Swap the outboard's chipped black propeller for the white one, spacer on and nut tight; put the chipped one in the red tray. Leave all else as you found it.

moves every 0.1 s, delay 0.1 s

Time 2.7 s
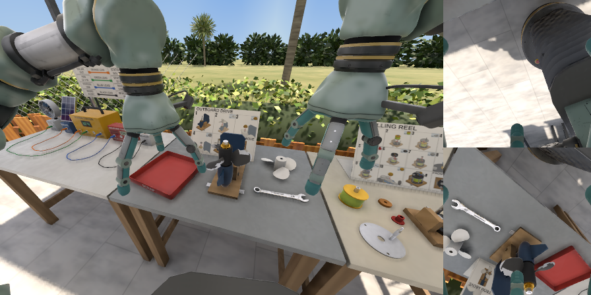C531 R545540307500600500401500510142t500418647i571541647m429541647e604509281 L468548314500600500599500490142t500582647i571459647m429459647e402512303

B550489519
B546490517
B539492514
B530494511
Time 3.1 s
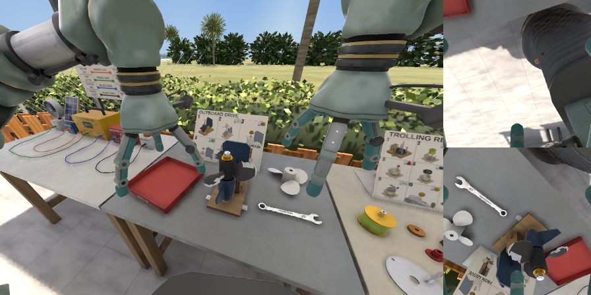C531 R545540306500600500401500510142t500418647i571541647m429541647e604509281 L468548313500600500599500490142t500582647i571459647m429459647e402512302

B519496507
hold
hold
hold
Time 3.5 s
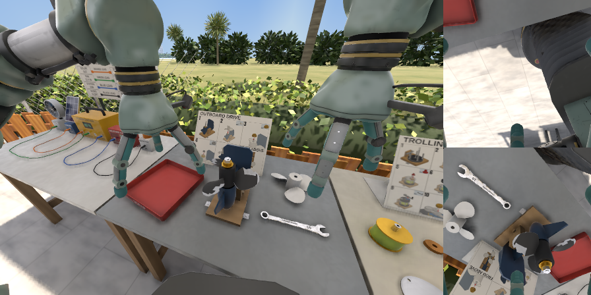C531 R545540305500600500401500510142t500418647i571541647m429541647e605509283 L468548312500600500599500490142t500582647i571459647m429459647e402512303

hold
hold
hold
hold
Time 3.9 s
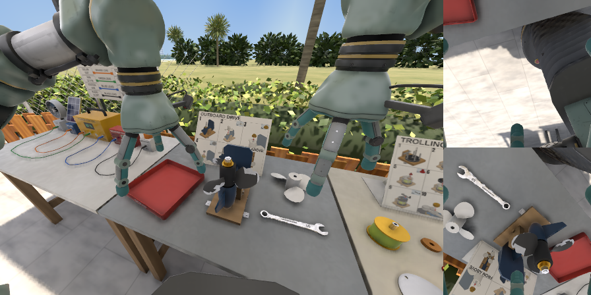C531 R545540306500600500401500510142t500418647i571541647m429541647e605509285 L468548313500600500599500490142t500582647i571459647m429459647e403512305

hold
hold
hold
hold
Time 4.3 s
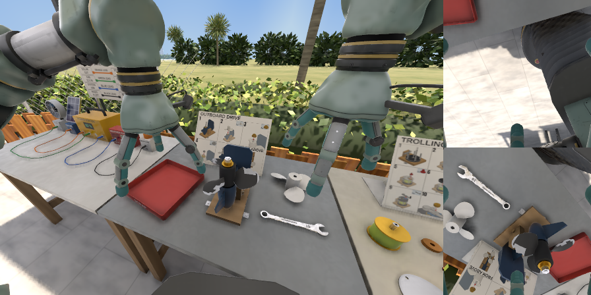C531 R545540306500600500401500510142t500418647i571541647m429541647e605509285 L468548313500600500599500490142t500582647i571459647m429459647e403512305

hold
R503506507500493500500t500505500i496498500m504498500 Lt500495500i495503500m505503500
R505513515500486500500t500512500i490494500m510494500 Lt500488500i489506500m511506500
R507518521500481500500i490494500m510494500 Lt500488500i490506500m510506500
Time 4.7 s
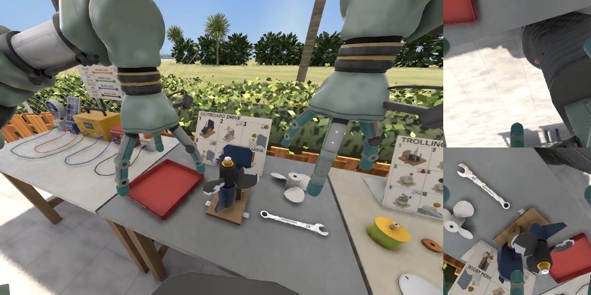C531 R545541307500600500400500506142t500421647i568540647m432540647e605509285 L468548313500600500599500490141t500579647i568461647m432461647e403512304

R508519523500480500500t500509499i491495499m509495499 Lt500490500i491505500m509505500
R508519523501480500500t500506500i491495500m509495500 Lt500494500i490506500m509506500
R508519523501480500500t500506500i490494500m510495500 Lt500495500i490506500m510506500
R507519522501480500500t500506500i490494500m510494500 Lt500495500i491506500m510505500
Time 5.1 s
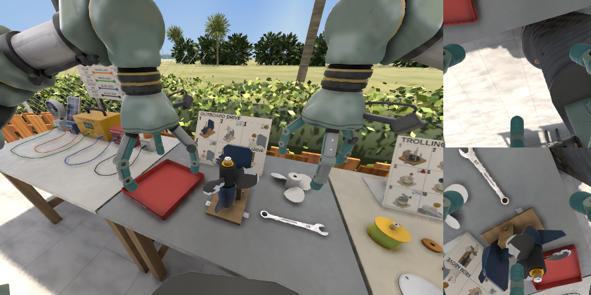C531 R548548316500600500402500482114t500433647i556532647m444532647e607513286 L468548313500600500599500490113t500566647i555468647m444468647e402512304

R507519522500481500500t500507500i490494500m510494500 Lt500494500i490506500m510505500
R507519522500480500500t500507500i490494500m510494500 Lt500493500i490506500m510506500
R507519523500480500500t500508500i490494500m510494500 Lt500492500i490505500m510506500
R507519522501481500500t500508500i490494496m510494496 Lt500491500i490506496m510506496
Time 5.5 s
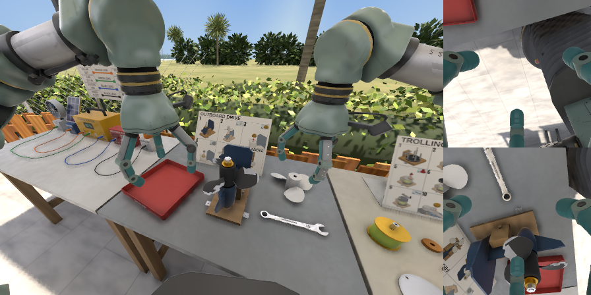C531 R551555324500600499409499458090t500442647i544525647m456525647e607517288 L468548313500600500599500490090t500559647i544475647m456475647e402512304

R507520521501482500500t500509500i490494492m510494492 Lt500491499i490506491m510506491
R507522519501484500500t500509500i489494488m511494488 Lt500491500i489506488m511506488
R506524516500485500500t500511496i491495489m509495489 Lt500490497i492505489m508505489
R504527512500488500500t500512492i497498494m503498494 Lt500488492i496502494m504502494
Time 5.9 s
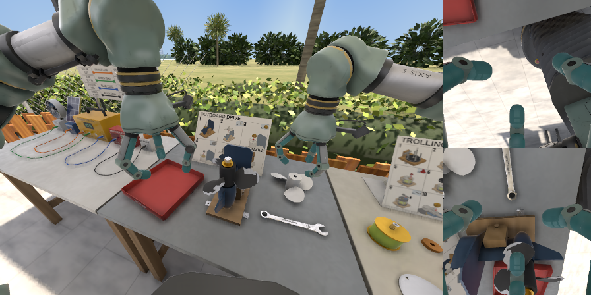C531 R553563332500600500420500439062t500453647i530517637m470518637e607521290 L468548313500600500599500490062t500548647i530483637m470483637e402512304

R503529509501492500500t500512489i498499497m502499497 Lt500488489i498501497m502501497
R501530505501495500500t500512492i498499499m502499499 Lt500489491
R501531502t500513497i488493494m512493494 Lt500490498i491505496m509505496
R500530499t500499500i499500500m501500500 Lt500503503i499500500m500501500
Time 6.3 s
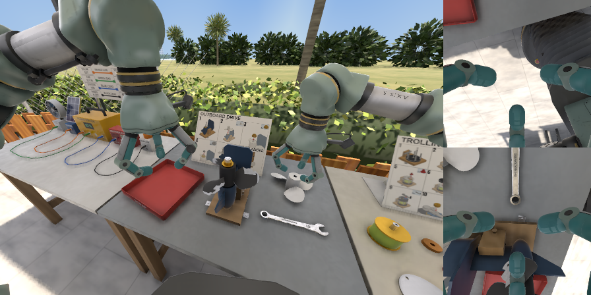C531 R554574335500600500427500432046t500468636i526515633m474515633e609527293 L468548313500600500599500490047t500533636i527485632m473484632e402512304

R500531499t500498497i502501501m498501501 Lt500502500i501499501m499499501
R500531499t500497496 Lt500499496i501500500m500500501
R500531499i503502501 Lt500497495i502499501m498499501
R500530498
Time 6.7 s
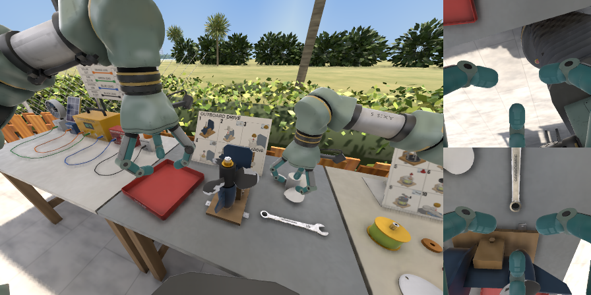C531 R554586336500600500427500431044t500469633i526515633m474515633e610534294 L468548313500600500599500490043t500532635i525486632m475486632e402512304

R500530499 Li502499501
R500531498 Lt500500499m499499500
R500531499
R500531499
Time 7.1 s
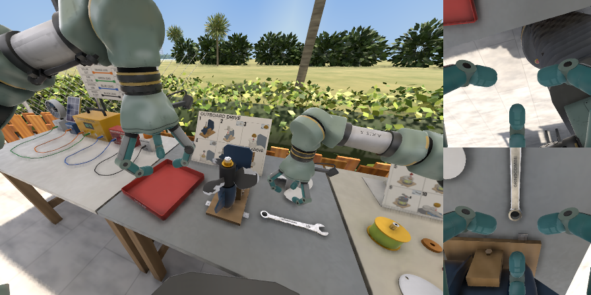C531 R554597335500600500427500431045t500469632i526515633m474515633e612541295 L468548313500600500599500490045t500531633i527485633m474485633e402512304

R500531499
R500531499
R499531499
R499530499
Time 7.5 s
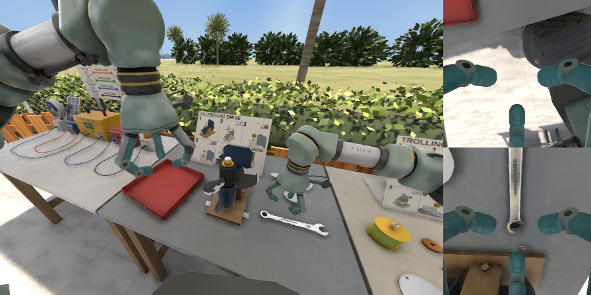C531 R554608336500600500427500432045t500469632i526515633m474515633e612548296 L468548313500600500599500490045t500531632i527485633m473485633e402512304

R499528499
R500519498
hold
hold
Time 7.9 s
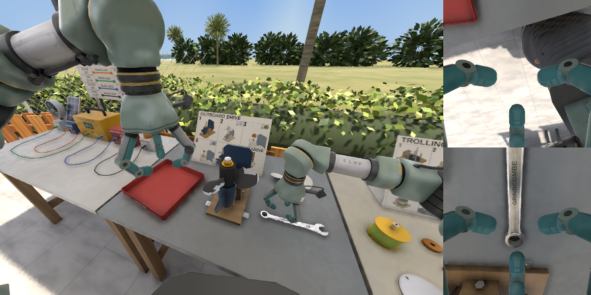C531 R554618335500600500427500431045t500469632i526515633m474515633e613555296 L468548313500600500599500490045t500531632i527485633m473485633e402512304

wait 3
R500498499 L500498498
R500497499
hold
hold
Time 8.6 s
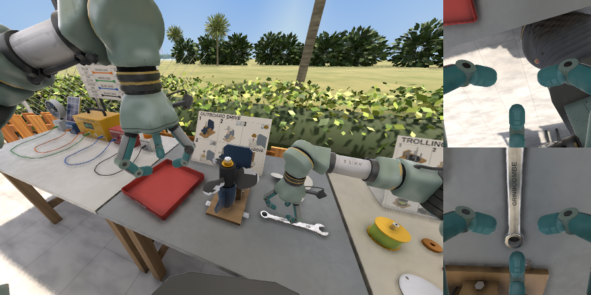C531 R554617335500600500427500432045t500469632i526515633m474515633e613555296 L468548313500600500599500490045t500531632i527485633m473485633e402512304

hold
R489506503
R479514507
R471521510500501500500
R471522511 L499499499
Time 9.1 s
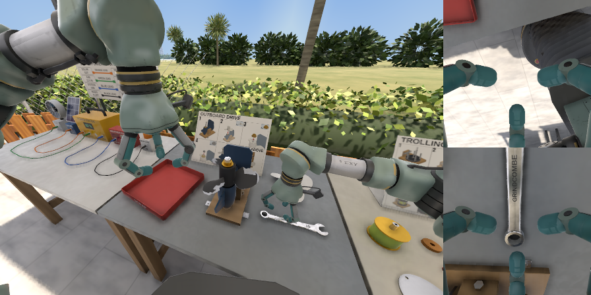C531 R551619337500600500427500432045t500469632i526515633m474515633e610556298 L468548313500600500599500490045t500531632i527485633m473485633e402512304

R478520508
R486519504
R494519501
R498518499
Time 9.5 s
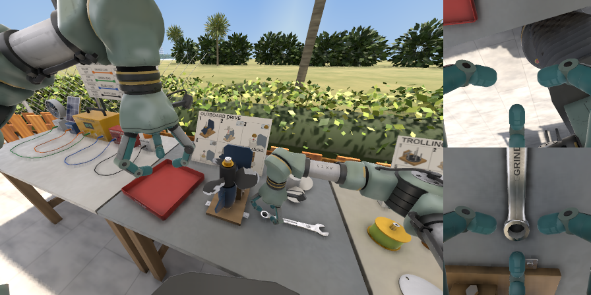C531 R543627340500600500426500432045t500469632i526515633m474515633e603561303 L468548313500600500599500490045t500531632i527485633m473485633e403512304

R500512499
hold
hold
hold
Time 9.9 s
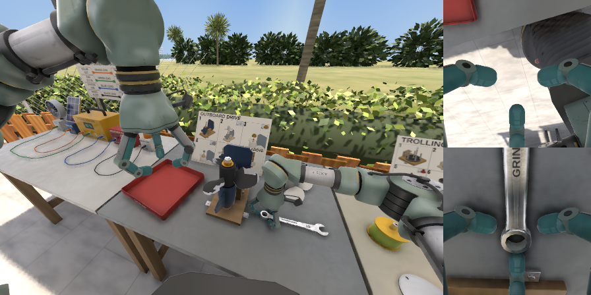C531 R542632340500600500426500432045t500469632i526515633m474515633e602565304 L468548313500600500599500490045t500531632i527485633m473485633e402512304

Rt500503500i496498500m504498500
Ri496497500m504497500
Ri496497500m504497500
Rt500505501i496497500m501500500
Ri496498500m499501500
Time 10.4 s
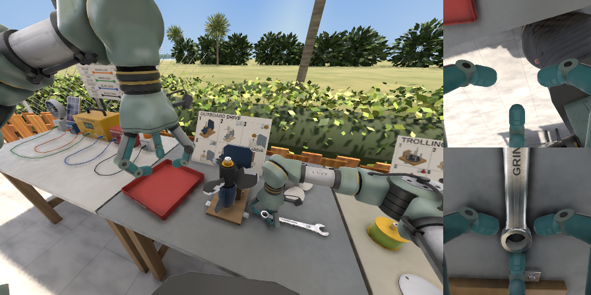C531 R542632340500600500426500432038t500472632i523513633m477513633e602565304 L468548313500600500599500490045t500531632i527485633m473485633e402512304

Rt500504500i495498500
Rt500504500i495498500
Ri496497500
Rt500503500i496497500
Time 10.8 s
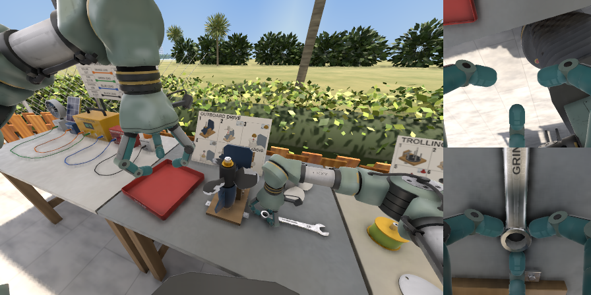C531 R542632340500600500426500432032t500477633i518511633m476514633e602565304 L468548313500600500599500490045t500531632i527485633m473485633e402512304

R500499499t500503500i500499500
Rt500502498i495498497m505497497
Rt500507495i489494492m512493493
Rt500508494i486493490m514492492
Rt500510494i485492489m515492492
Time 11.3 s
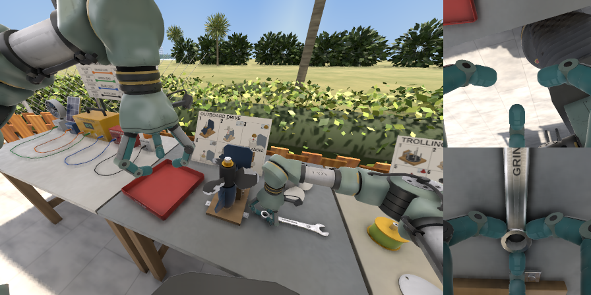C531 R542633340500600500426500432027t500479632i516509632m478513632e602565304 L468548313500600500599500490045t500531632i527485633m473484633e402512304

Rt500512492i483490487m516490490
Rt500514491i480489484m518489488
Rt500516489i478488481m521488485
Rt500517487i476487478m523487483
R500498499t500518487i475486477m524486482
R500494499
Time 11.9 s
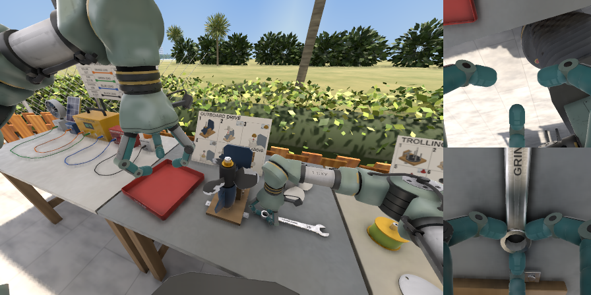C531 R542633340500600500427500432026t500480632i515509632m478513631e602565304 L468548313500600500599500490045t500531632i527485633m473484633e402512304

R500490499
R500483499
R500478499t500515489i479487481m521489486
R500474499t500513491i482489485m518491490
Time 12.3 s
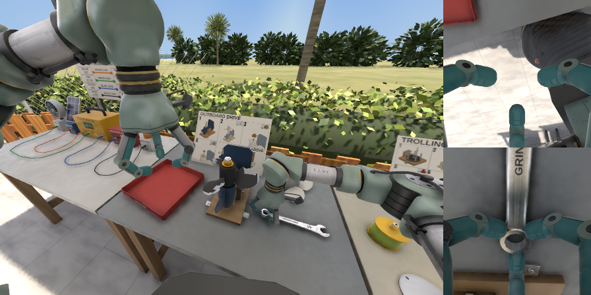C531 R542629340499600500426500432025t500480633i515509632m478512631e603564303 L468548313500600500599500490045t500531632i527485633m473485633e402512304

R500473498t500514490i481488483m519490488
R500480499500500499500t500516488i479487480m521489486
Rt500518486i477486477m523487483
R500496499i476485476m524487482
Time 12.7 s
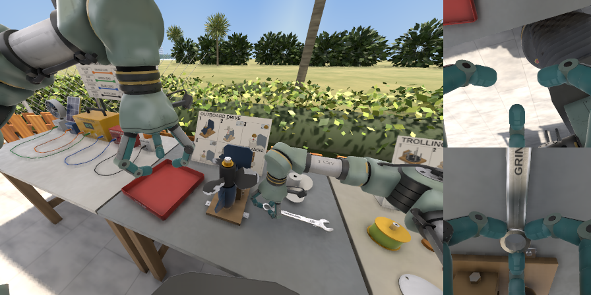C531 R542621340499600501426500432025t500480633i515509632m478512631e603558303 L468548313500600500599500490045t500531632i527485633m473485633e402512304

R500498499499500499500
hold
hold
R512492496 L508499507500492500500
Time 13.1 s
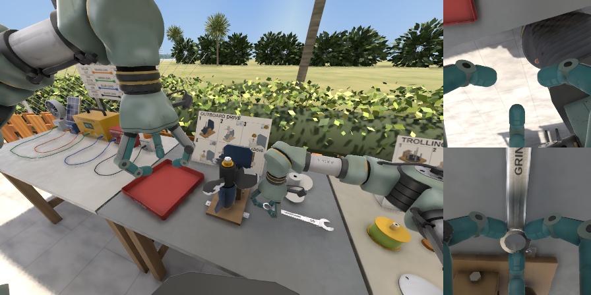C531 R542621340500600500426500432025t500480633i515509632m478512631e603558304 L468548313500600500599500490045t500531632i527485633m473485633e402512304

R525484492500499499500 L517499516500483500500
R533472485500492499500 L528500527500472500500
R530464479500483500500 L535500532500466500500
R515459474500472500500 L539500537500461500500
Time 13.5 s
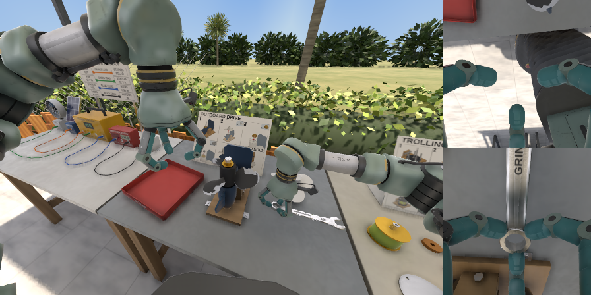C531 R550615337500600500430500429025t500480633i515509632m478512631e608555300 L474548319500600500599500512045t500531632i527485633m473484633e408511307

R499458473500464499500 L541500540500458500500
R488459472500459499500 L541500542501457500500
R484459472499458499500 L541500543501457500500
R484459472499458499500 L539500541501459500500
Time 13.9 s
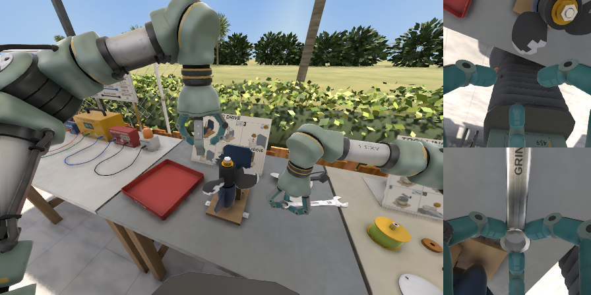C531 R551601328500600501467500406025t500480633i515509632m478512631e613544295 L489548334500600499581501559045t500531632i527485633m473484633e423511313

R484458472499458499500t500519485i476484475m524487483 L537499537501462500500
R485459472500458499500 L531499530501468500500
R485459472500458500500 L524499524501475500500
R484459472500458500500 L514499514501484500500
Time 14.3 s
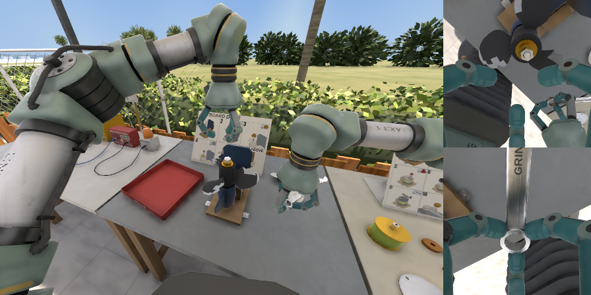C531 R545587318500600500518500402025t500480633i515508632m478512631e610533293 L502548347500600499547501588045t500531632i527485633m473484633e440511316

R484458472500458500500
R483459472500458499500
R484460472500458499500 L498499499
R484463472500458499500
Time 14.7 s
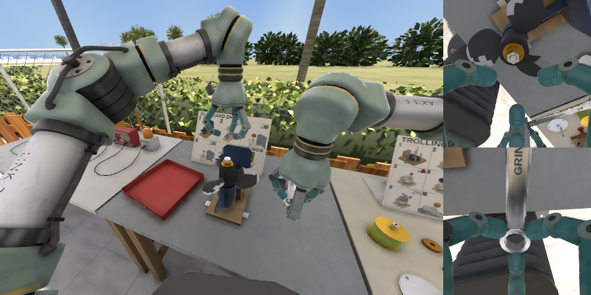C531 R540573308500600500564500424025t500480633i515508632m478512631e607522291 L504548350500600500537501593045t500531632i527485633m473484633e446511316

R485467473500459500500
R485473473500460500500m524488484
R486479475500462500500
R488491479500469500500
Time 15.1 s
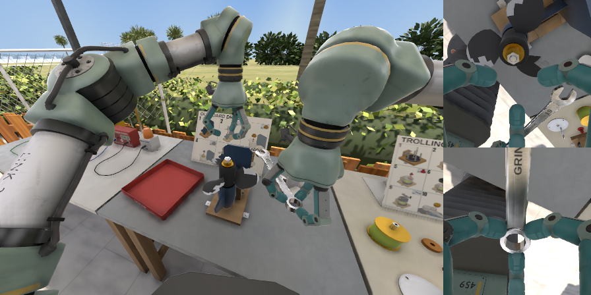C531 R535562299501600500593499464025t500480633i515508632m478512631e603513289 L504548350500600500538500593045t500531632i527485633m473484633e446511316

R492501485500478500500
R495505492500488500500
R498503496
hold
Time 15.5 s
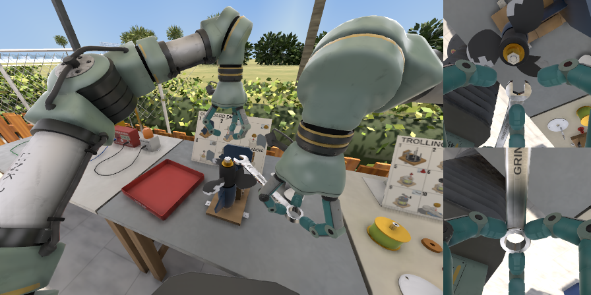C531 R532562294501600500599499490025t500480633i515508632m478512631e601512290 L505548350500600500538500593045t500531632i527485633m473484633e446511317

R499499499501500501500
R499498499
hold
R499499499
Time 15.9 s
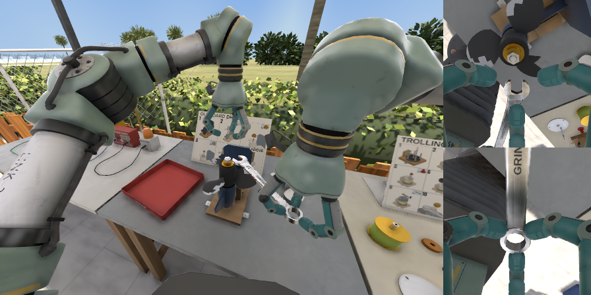C531 R532563294500600500600500490025t500480633i515508632m478512631e601512290 L505548350500600500538500593045t500531632i527485633m473484633e446511317

R498506503500498501500
R496513507500497502500
R493514510500497502500
R492509510501498501500t500519483i477483474m524488485
R493503507
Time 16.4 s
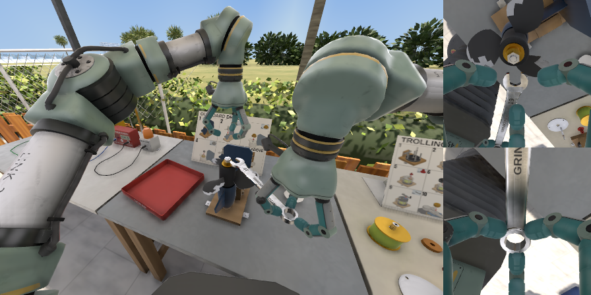C531 R531566297499600499600501493025t500480633i515508632m478512631e601515292 L504548350500600500538500593045t500531632i527485633m473484633e446511317

hold
hold
hold
hold
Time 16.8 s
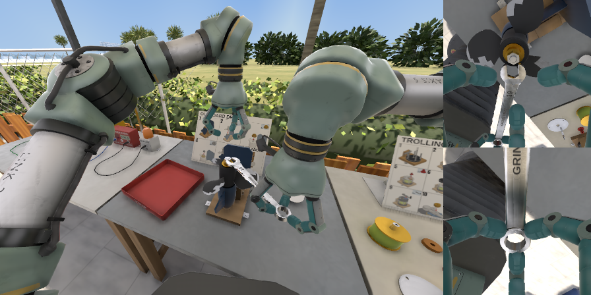C531 R530567299499600499600501494025t500480632i515508632m478512631e599515293 L505548350500600500538500593045t500531632i527485633m473484633e446511316

R500499499
R501501500
R500501501m523488486
R498500503
R496498503
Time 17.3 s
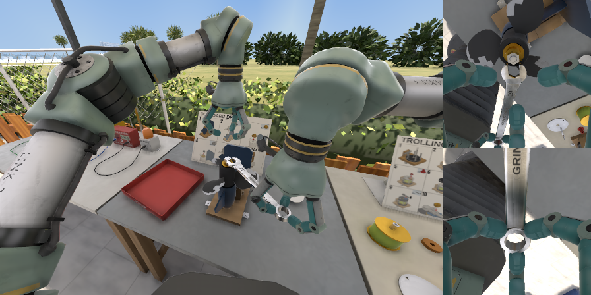C531 R530568299499600500600501494025t500480632i515508632m478512631e600516293 L504548350500600500538500593045t500531632i527485633m473484633e446511316

R495498503
hold
hold
hold
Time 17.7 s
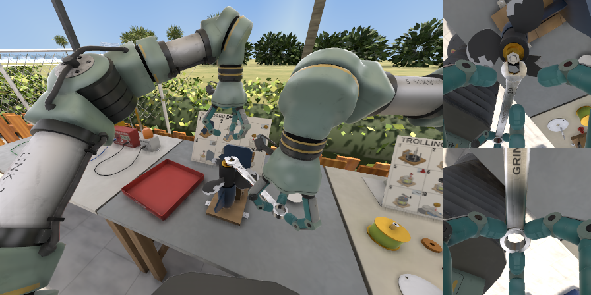C531 R529568300499600500600501494025t500480632i515508632m479512632e598516294 L505548350500600500538500593045t500531632i527485633m473484633e446511317

hold
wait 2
R496499502
R493500505
R491500506500501500500
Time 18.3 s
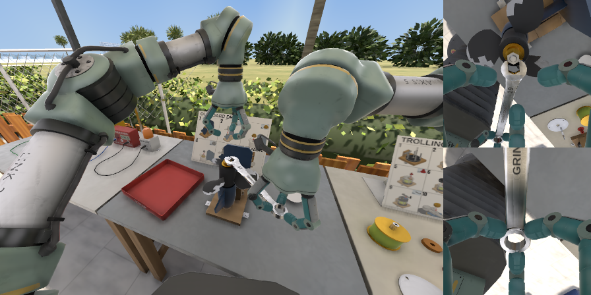C531 R529568300499600500600501494025t500480632i515508632m479512632e598516294 L505548350500600500538500593045t500531632i527485633m473484633e446511317

R491500506
hold
R497499502
R501499501501498501500i476483473m522488487
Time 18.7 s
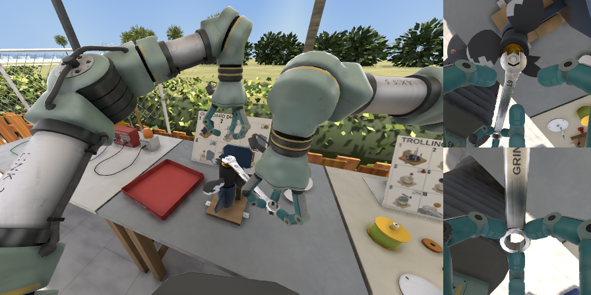C531 R526569303499600499600501493025t500480632i515508632m479512632e596516296 L505548350500600500538500593045t500531632i527485633m473484633e446511316

R505498502501496501500
R508498504501494500500
R510498505501493500500
R511499506501492500500
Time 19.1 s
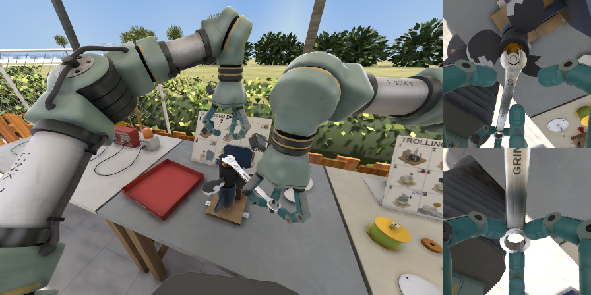C531 R527569304499600499600501497025t500479633i515508632m478512632e597516295 L505548350500600500538500593045t500531632i527485633m473484633e446511317

R514499508501491500500
R518499511501489500500
R521498514501487500500
R523498518501485500500
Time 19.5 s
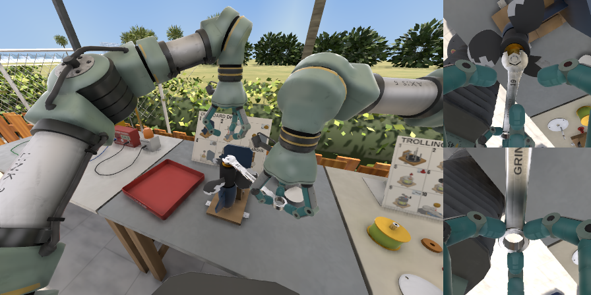C531 R532569307499600499600501508025t500479632i514507632m478511632e601517294 L505548350500600500538500593045t500531632i527485633m473484633e447511317

R525498522501482500500
R526498526501480500500
R526498529502478500500
R523498530501479500500
